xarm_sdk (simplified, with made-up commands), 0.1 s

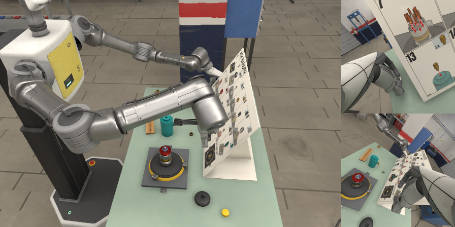R 731 -298 254, 0 0 -100, 6 100 0, 15, tips 16 29 122, 17 73 124, 7 47 80, -11 44 71. L 785 295 7, 2 -17 -98, -100 0 -2, 3, tips 17 -36 122, 20 -63 124, 7 -47 71, -11 -45 62. Base. Camera 729 -917 910, -13 74 -66, 99 14 -4
right.set_servo_cartesian([730.7, -298.1, 254.3, 179.9, 0.1, 176.3])
right.set_gripper_position(124)
right.move_thumb(16.1, 28.8, 122.1)
right.move_index(17.5, 73.4, 123.7)
right.move_middle(6.6, 46.8, 80.2)
right.move_ring(-10.8, 43.6, 71.0)
left.set_servo_cartesian([785.1, 294.8, 6.8, -179.0, -9.9, -90.0])
left.set_gripper_position(22)
left.move_thumb(17.3, -36.3, 122.2)
left.move_index(19.6, -63.3, 123.6)
left.move_middle(6.9, -47.0, 70.5)
left.move_ring(-10.9, -44.8, 62.1)
base.move(0.0, 0.0, 0.0)

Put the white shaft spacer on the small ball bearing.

right.set_servo_cartesian([730.7, -298.1, 254.4, 179.9, 0.1, 176.3])
right.move_thumb(16.0, 29.0, 122.1)
right.move_index(17.4, 73.1, 123.1)
right.move_middle(6.5, 47.0, 80.4)
right.move_ring(-10.8, 43.4, 71.1)
left.set_servo_cartesian([785.6, 294.9, 17.4, -178.9, -9.9, -90.0])
left.set_gripper_position(0)
left.move_thumb(17.8, -46.1, 118.9)
left.move_index(20.9, -53.5, 119.1)
left.move_middle(6.9, -47.5, 68.5)
left.move_ring(-10.9, -45.2, 61.0)
base.move(0.2, -0.1, 0.0)
